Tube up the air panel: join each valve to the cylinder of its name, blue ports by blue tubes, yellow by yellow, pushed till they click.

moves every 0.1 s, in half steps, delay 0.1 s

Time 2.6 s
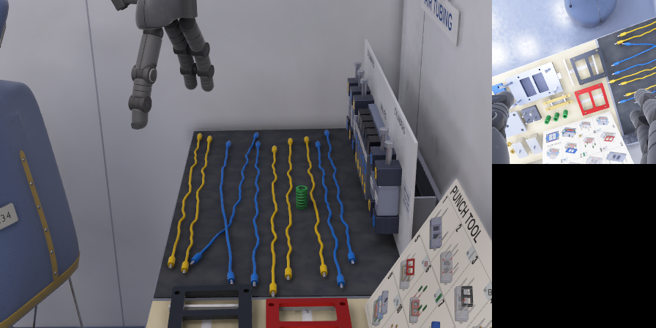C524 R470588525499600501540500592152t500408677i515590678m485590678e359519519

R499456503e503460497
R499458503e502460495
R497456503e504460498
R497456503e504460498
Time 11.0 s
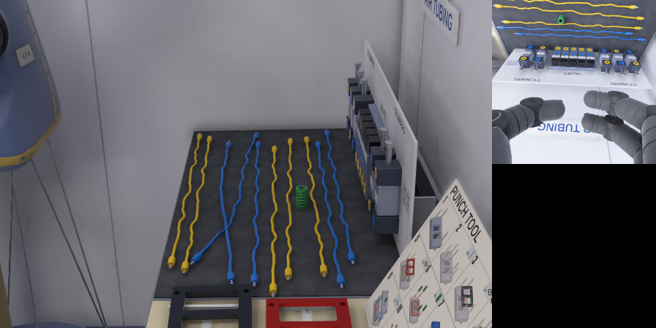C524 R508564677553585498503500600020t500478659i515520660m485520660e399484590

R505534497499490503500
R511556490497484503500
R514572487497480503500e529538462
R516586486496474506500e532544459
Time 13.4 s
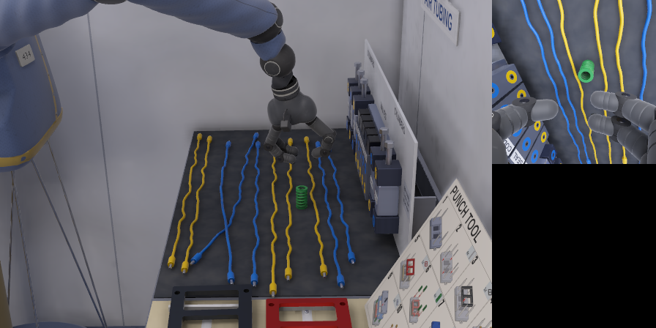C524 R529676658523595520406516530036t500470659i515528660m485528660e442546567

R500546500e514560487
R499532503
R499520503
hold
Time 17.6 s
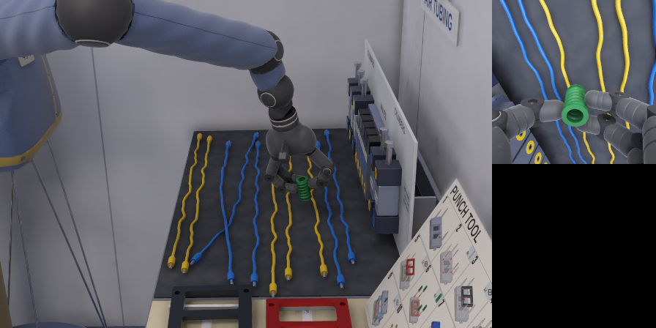C524 R528685641524595520407517532015t500479658i515521660m485512659e435561552

R509482395498526501500t500507497i500491496m500495498
R513486395500528500500
R516494396500530500500e466512469
R522498395497532499500e475508479
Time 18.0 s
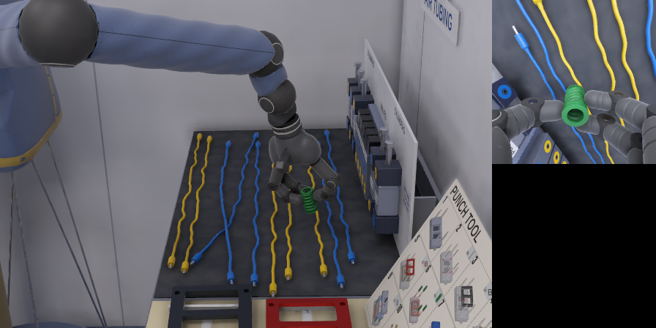C524 R530682614527595516415516550014t500479658i515521661m485511659e422566539

R530502398497532499500e484512485
R536508402498530501500e493518490
R546512408498528501500e507516501
R555516415497526499500e520516510
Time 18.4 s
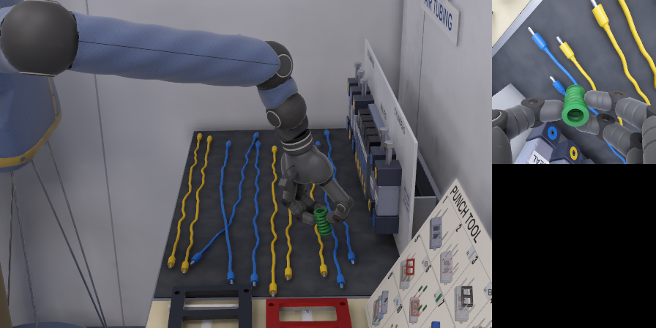C524 R536683594529595509427516566014t500479658i515521661m485511659e419567536

R570520428497518499500e537520523
R580524443499510498500e551522534
R579526466e557520542
R571522482
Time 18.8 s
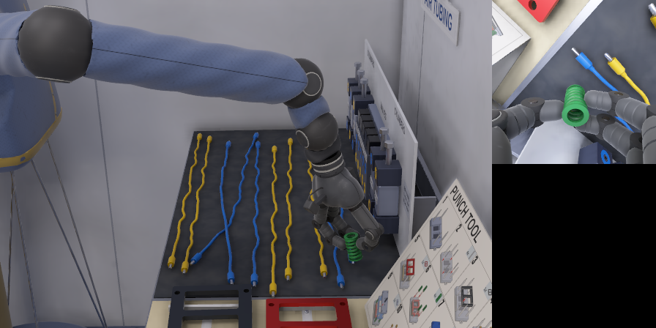C524 R551688577530595505437515576014t500479658i515521661m485511659e426571541

R559516495
R545514501
R532508503i500490495m500496499
R520506504
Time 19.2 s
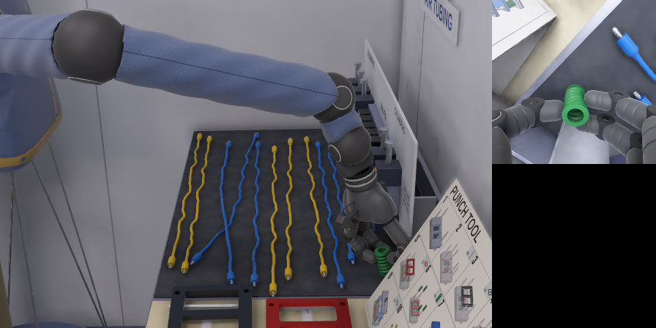C524 R565693574530595505437516576014t500479658i515521661m485511659e436574548

R509500505499502498500
hold
R499496503
hold
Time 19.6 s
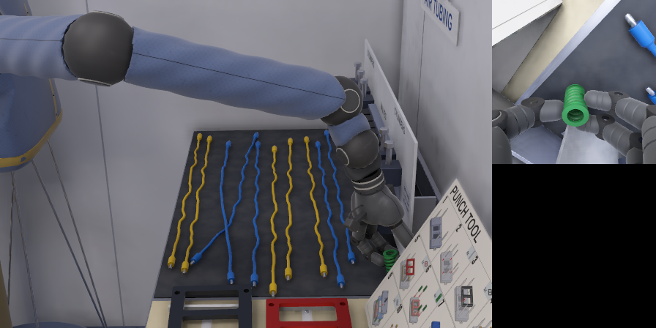C524 R568695574530595504438516577014t500479658i515521661m485511660e438575550

hold
hold
R498498505503508507500
R500500509509516514500
R501504513510520517500
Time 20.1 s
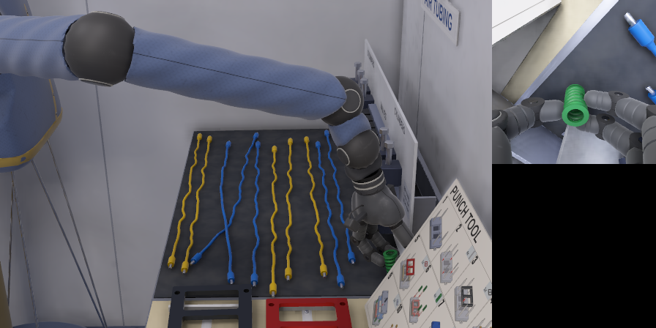C524 R568695574529596505439514578014t500479658i515521661m485511660e440576552

R498508510509520515500
R496508506507512510500
R496508502502504504500
R498504501
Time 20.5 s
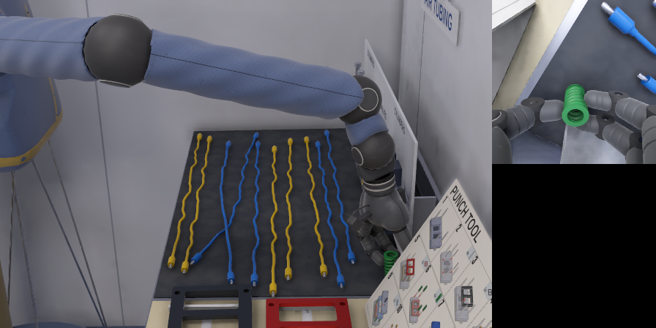C524 R568697576519598509449502586014t500479658i515521661m485511660e445578557

R499502503
R497500503
R497500503
Rt500506498i500490494
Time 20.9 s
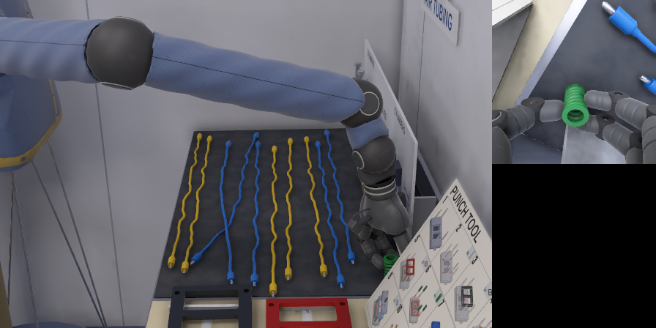C524 R568699576519598508449503586014t500479658i515521660m485511660e446579558

hold
hold
Rt500503499i500495498m500498499
Rt500501500i500500501m500500501
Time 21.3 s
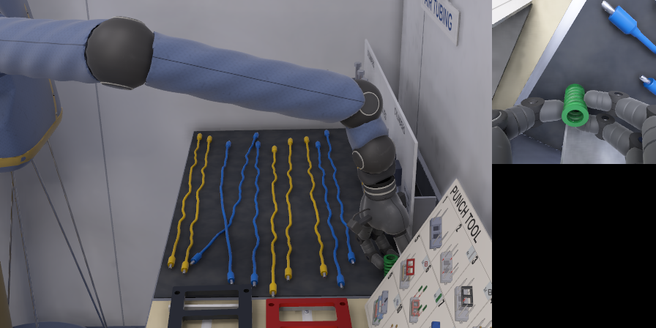C524 R568699576519598508449503586014t500479658i515521660m485511660e446580558

Rt500499500i500502500m500502500
Rt500497500i500503500m500503500
Rt500496499i500504499m500504499
Rt500492500i500508500m500513500
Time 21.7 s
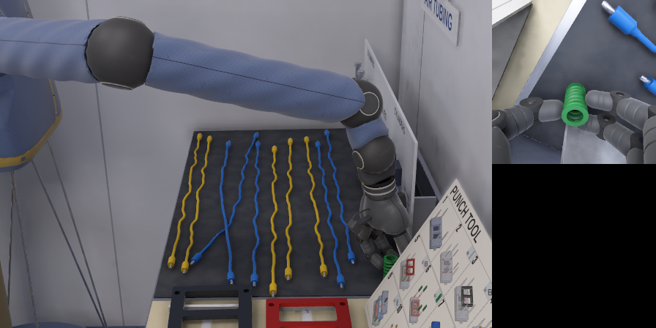C524 R568699576519598508449503586018t500477659i515523661m485513660e446580558

Rm500516500
Rt500496500i500503500m500512500
Rt500499500
hold
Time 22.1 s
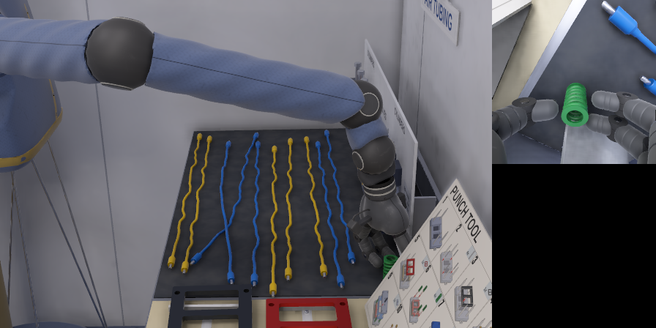C524 R568699576519598508449503586036t500470658i515530660m485527660e446580557

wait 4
R498494501
R498492501
R499486503
R497478503
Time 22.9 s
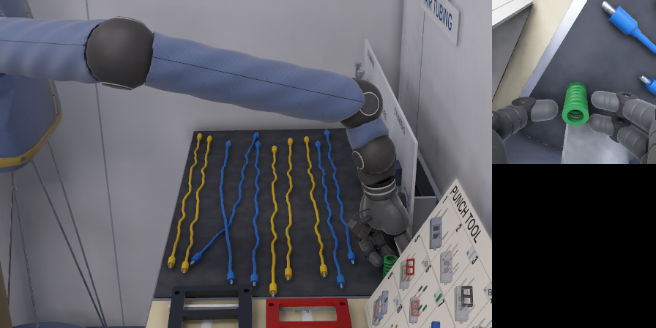C524 R568699576519598508449503586037t500470658i515529660m485528660e446579557

R495466503
R492456502
R477448502e487476491
R456444500e468468473
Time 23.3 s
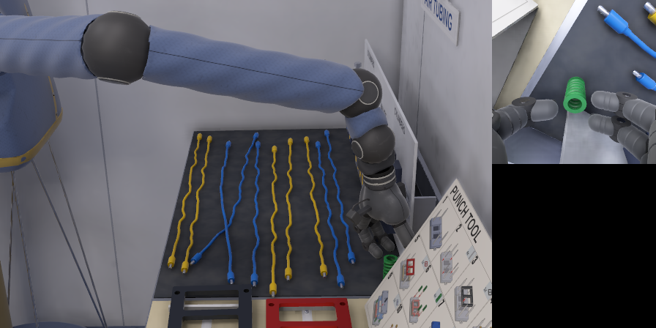C524 R567693576519598508449503586037t500470658i515529660m485528660e444576556

R456454500
R476476500
hold
R500500504
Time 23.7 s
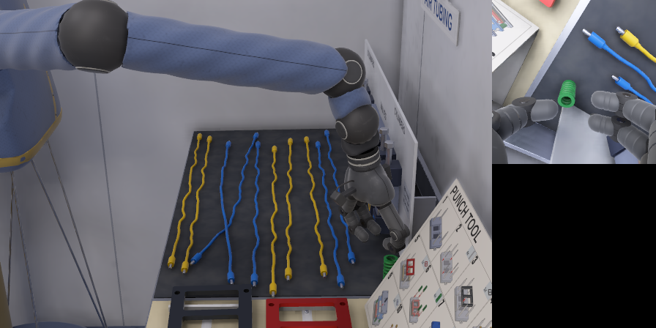C524 R560684576520598508449503586037t500470658i515529660m485528660e438570551

hold
R492486502t500507500i500495500m500495500
R480472500
R463460502i500495500m500495500
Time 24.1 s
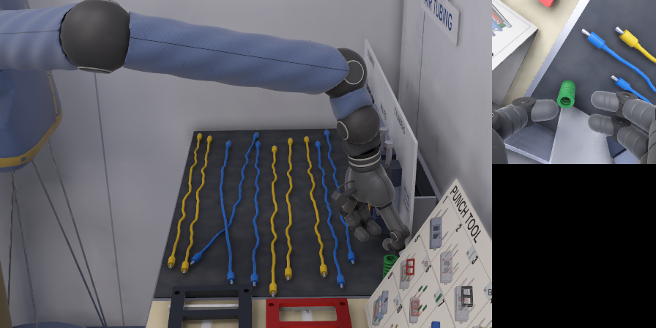C524 R560684576519598508449503586034t500471658i515528660m485528660e437570551

R449452504i500495500m500495500
R449454508501508502500t500501500i500496500
R460470510501520502500t500498500i500499500m500500501
R472486511499530503500t500500499i500498499m500498499
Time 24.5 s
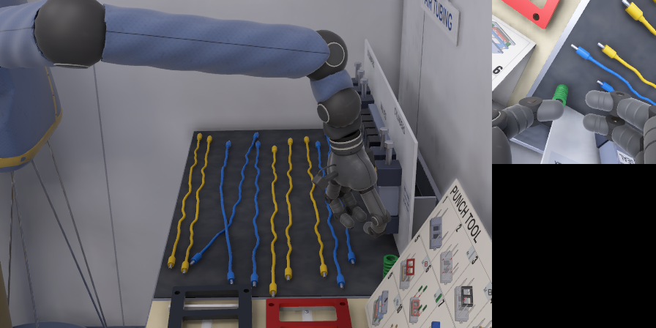C524 R551675576520598508451503587022t500477658i515522660m485521660e429566544

R481494511500534504500t500501500i500499500m500499500e503500503
R483496510500536504500t500502499i500498499m500498499e508498507
R483496510500536504500t500504499i500496499m500496499
R483496510499536503500t500501500i500500501m500501500
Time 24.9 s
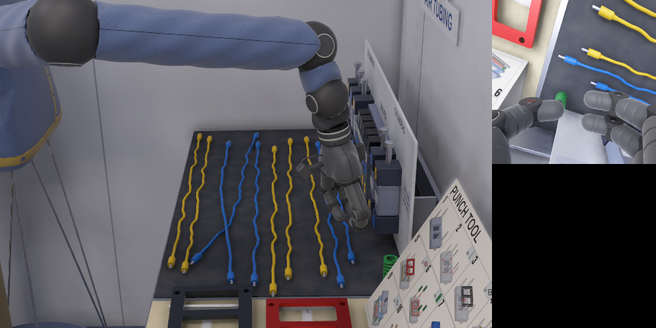C524 R546674578519598502478502597020t500477658i515520660m485520660e428565543

R486496509499536503500t500500501i500501501
R486500509500536504500m500502501
R487502510502536504500i500501500
R489502510501536502500
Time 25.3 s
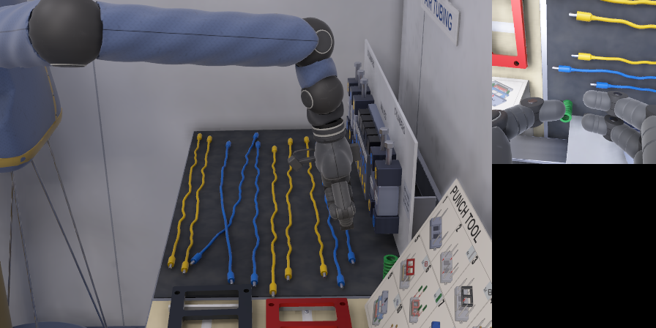C524 R543674580516599497505502600020t500478658i515520660m485521660e429566544

R488502508501536502500
R489502510502534504500e517504514
R491504509502534504500
R493504510501536502500
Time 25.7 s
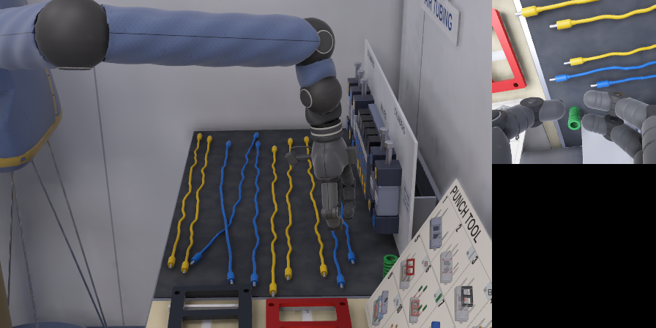C524 R541676581513599495532501595020t500478658i515520660m485521660e431567546

R491506509501536502500e517506514
R491506509502536504500e517492518
R493504508502536504500e518490520
R492506506501536502500e515502513
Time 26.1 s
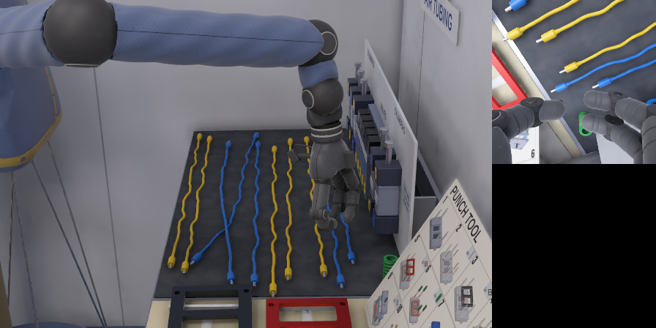C524 R540677582510599493554501584020t500478658i515520660m485521660e433566548

R493506508503536501500e512514508
R493506508503536501500e514508511
R494508507503536501500e514496516
R494506507503536501500e514494516
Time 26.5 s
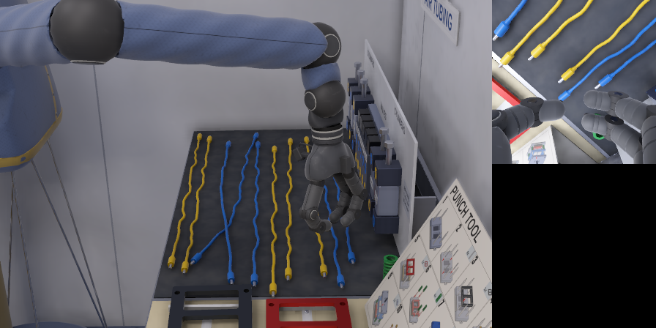C524 R538679583506600492575501567020t500478658i515520660m485521660e435566550

R494506505503534501500e510506508
R494508505503534501500
R494510505503536501500
R494510507503536501500
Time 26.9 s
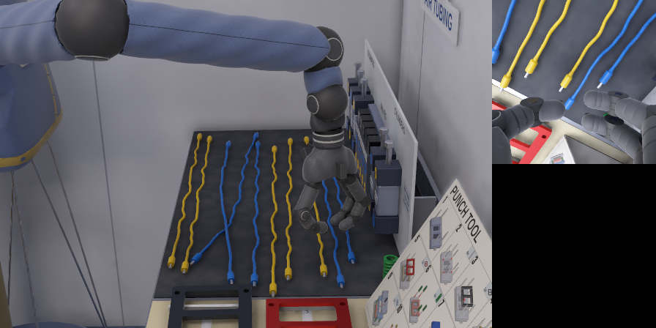C524 R537682584502600493591501541020t500478658i515520660m485521660e437567551

R494510507504536500500
R494512505504536500500
R494512505502536499500e504518500
R494518505502532499500e504518500
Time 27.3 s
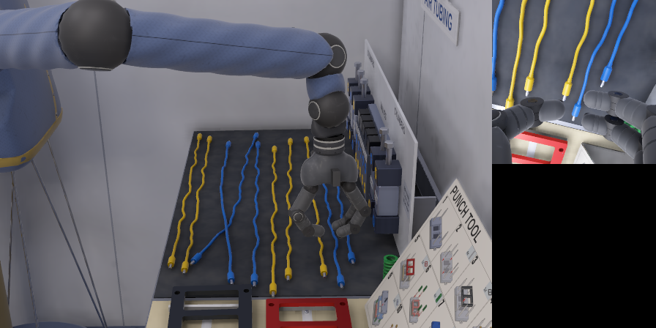C524 R536685585501600495598500518020t500478658i515520660m485521660e438570551

R493524508502524499500
R493530508502514499500
R494536507
R496534506
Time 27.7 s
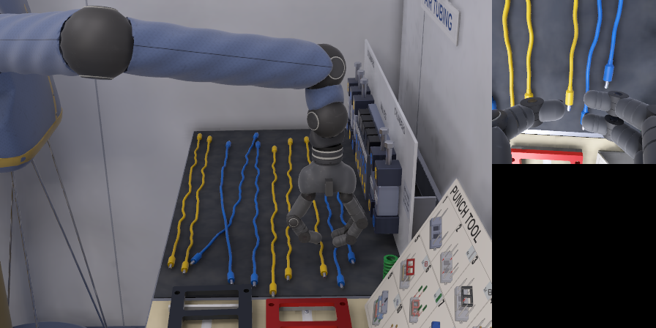C524 R535691586500600496600500499020t500478658i515520660m485521660e438574550

R497526503500500500500
R496516502
hold
hold
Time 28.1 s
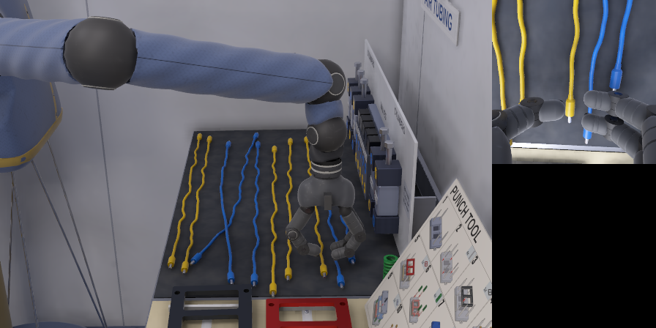C524 R535698587500600497600500499020t500478658i515520660m485521660e439578550

hold
hold
R499496503
hold
R499496503
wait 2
R496504506
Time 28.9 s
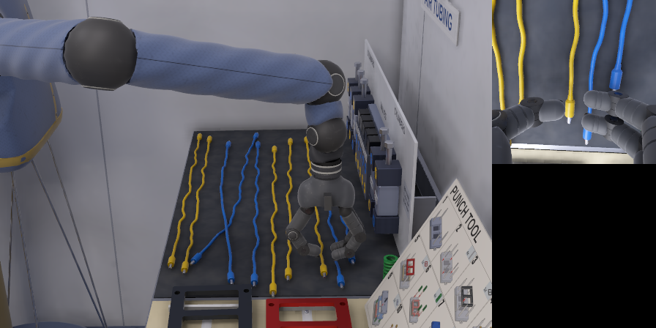C524 R535698587500600497600500499020t500478658i515520660m485521660e439578550

R493512510
R493520508500498500500
R494522505e506512504
R495520504
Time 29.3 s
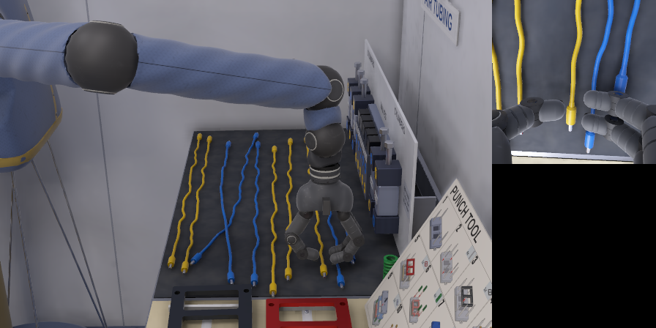C524 R534701588500600497600500499020t500478658i515520660m485521660e439579550

R495514503
R478508501500504500500
R468500502499506498500
R480502500
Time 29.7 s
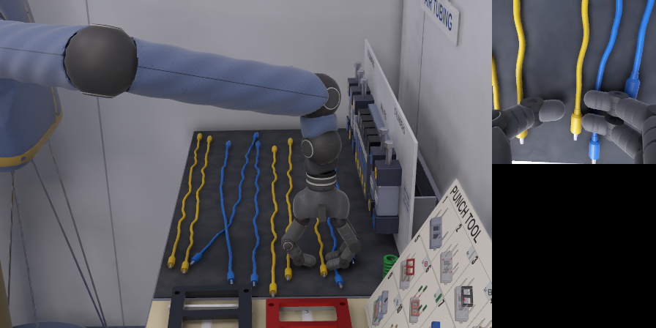C524 R532704588500600497600500498020t500478658i515521660m485521660e439580550

R503504501
R510504502
hold
hold
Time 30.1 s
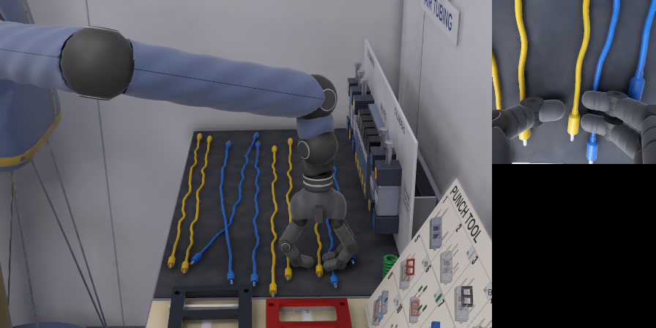C524 R532705588501600496600499497018t500478658i515518658m485519659e438581549

Ri500503503
Ri500504503m500502501
hold
Ri500505503
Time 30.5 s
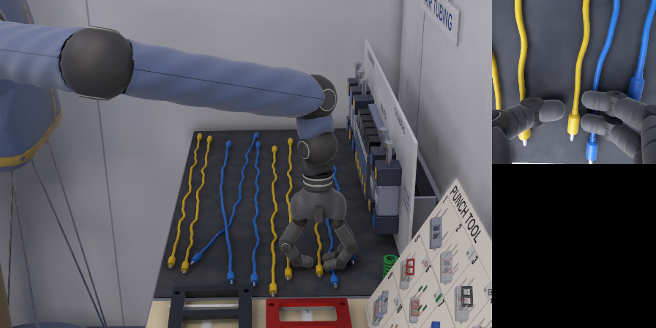C524 R532705588501600497600499497018t500478659i515518659m485519659e438581549

R499500503m500503501
R501498502501504502500i500506504
R498496501501506502500
R486498502498506501500i500505503m500502501
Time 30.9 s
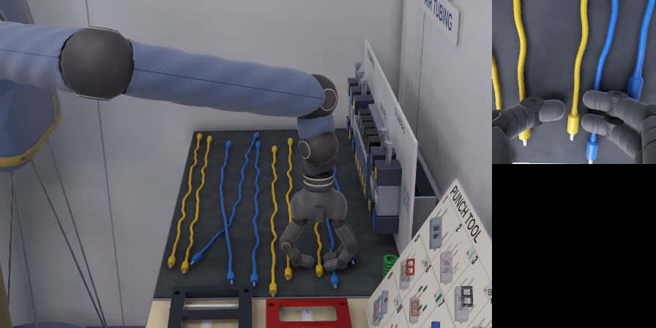C524 R532704588500600497600500495020t500478659i515520660m485521660e438581548

R475498503498506501500
R469500504501506502500
R475502503501506502500i500499500e496504495
R494504501i500498500m500499500e508502507
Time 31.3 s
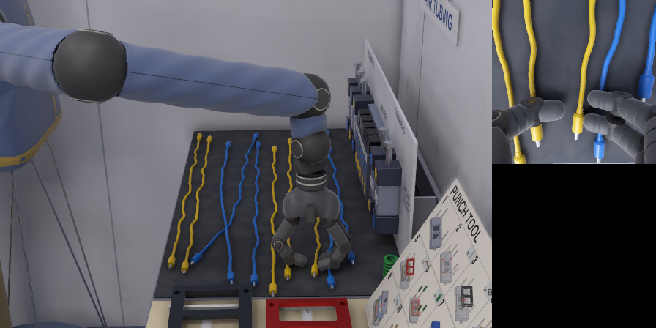C524 R527704589500600497600499491023t500478658i515525662m485522661e435581546

R507506501i500496500m500498500
Ri500497500
Ri500499501
hold
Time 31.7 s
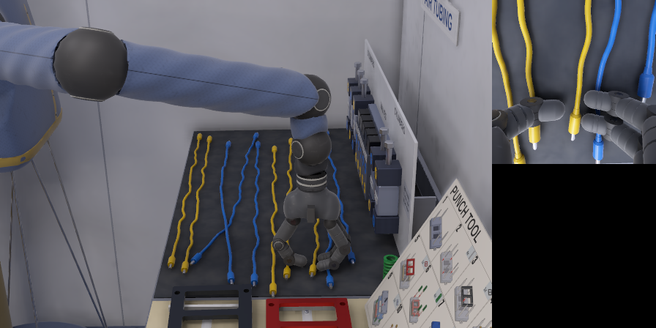C524 R528705589500600497599499490020t500478659i515521660m485520660e435581547

Ri500500501m500501500
hold
hold
hold
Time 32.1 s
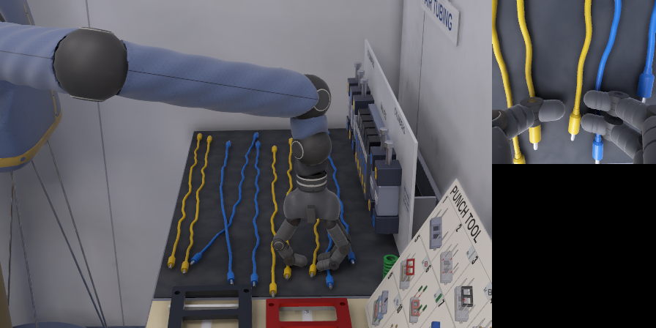C524 R528705589500600497599499490020t500478659i515521660m485520660e435581547

hold
R500502500497504493500t500503500i500497501m500498500
R503502501496508486500t500505500i500495500m500496500
R502502499498506490500m500496500
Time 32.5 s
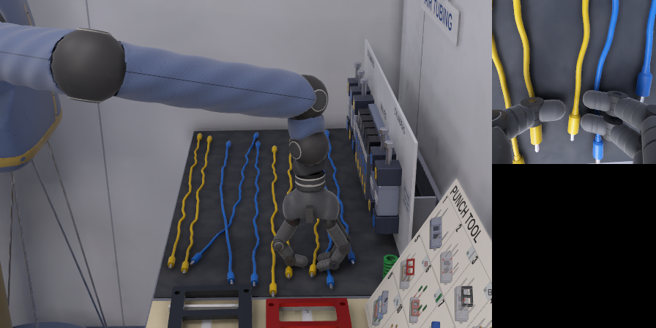C524 R529705588505600496599494487015t500480659i515518660m485518660e433581545

R500504500t500504500i500495500m500496500
R499506503499502498500t500504500m500495500
R499506503t500504500i500496500
Rt500504500i500496500m500496500
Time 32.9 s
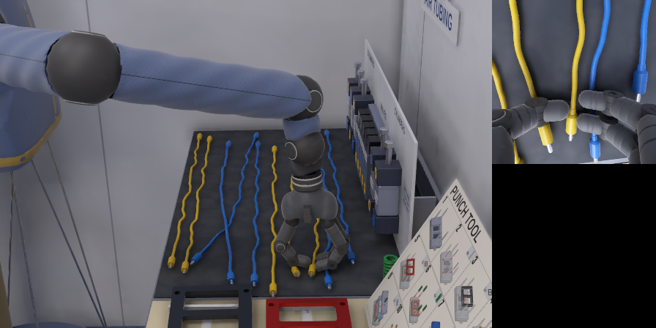C524 R529705589507600496599493486007t500484659i515514659m485513660e433582544

R498504501t500504500i500496501m500495500
R497502499t500504500i500496501m500501500
R497500499t500500499i500496501
R497496499t500499499i500495500
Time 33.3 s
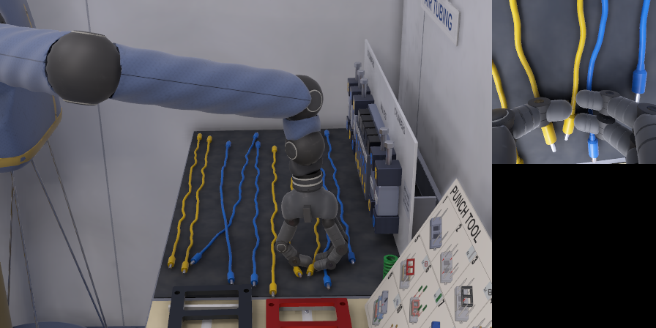C524 R529705589507600496599493486003t500486659i515511660m485512660e433582544

R498488501t500502499i500499500m500498500
R496476502t500504499i500499499m500496499
R496464502t500505498i500499498
R496458502
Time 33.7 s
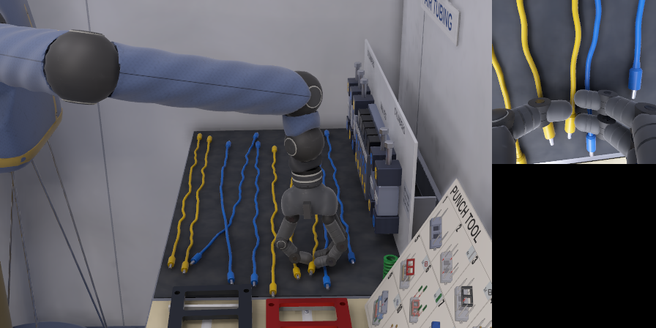C524 R529700588507600495599492485001t500487659i515510660m485511660e432580543

R497460503m500497499e499480503
R500472504e502488504
Rt500504498e503500503
Ri500497498m500496498
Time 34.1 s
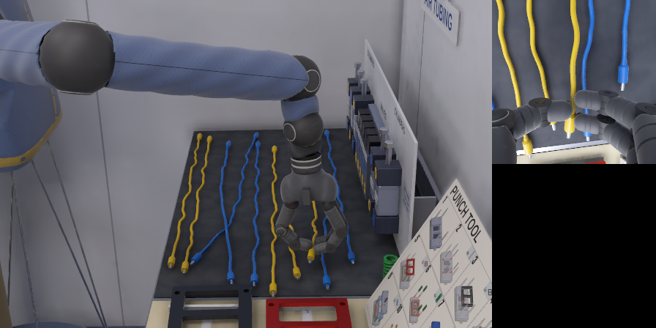C524 R529695588507600495599492485001t500487658i515510660m485511660e431577543

R498498501t500505497
hold
hold
R496496502
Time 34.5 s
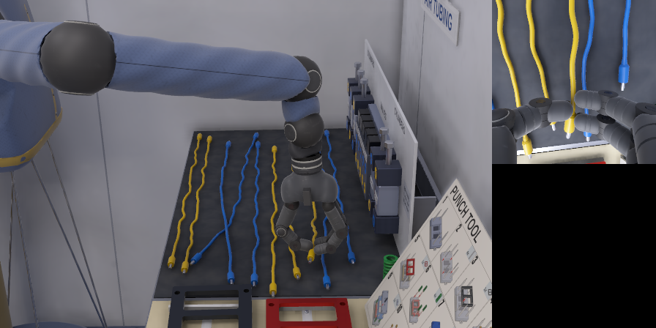C524 R529695588507600495599492486001t500487658i515510660m485511660e431577543

hold
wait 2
R497480508
R497460512500498500500
R497446517500492500500
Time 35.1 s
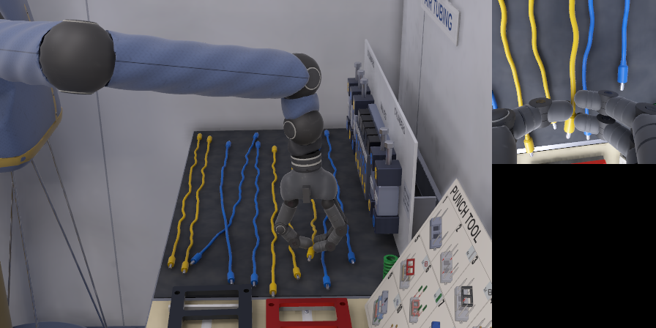C524 R529692589507600495599492486001t500487658i515510660m485511660e431576543

R497442521500486500500e503460512
R498446523499476503500e504444518
R498454523499468503500e503454516
R494462520499464503500
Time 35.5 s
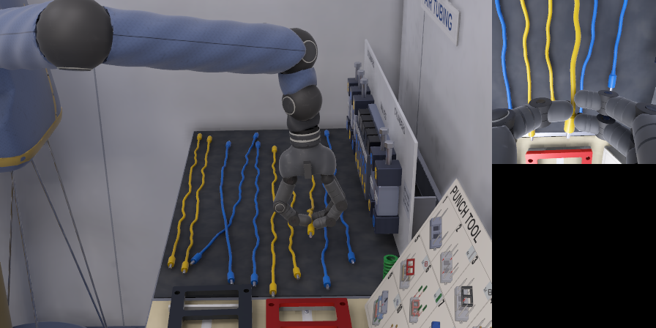C524 R529682593507600496600493500001t500487658i515510660m485511660e431568545

R494464520499462503500
R495468522501462502500
R495470527501464502500
R493474528499464503500
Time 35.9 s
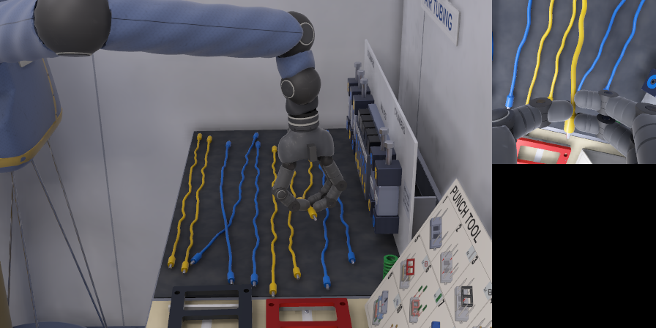C524 R528675597507600498596494528001t500487658i515510660m485511660e430562546

R494478529499464503500e509484514
R494482529498464501500e509484514
R495486531498462501500e507490510
R493492532499462503500e510492513
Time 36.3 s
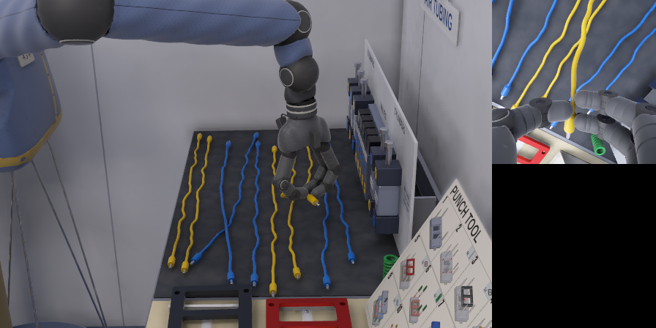C524 R527671604506600499582495556001t500487658i515510660m485511660e431557549

R493496532499464503500
R495500533498464501500
R495502533498464501500
R496506530498464501500
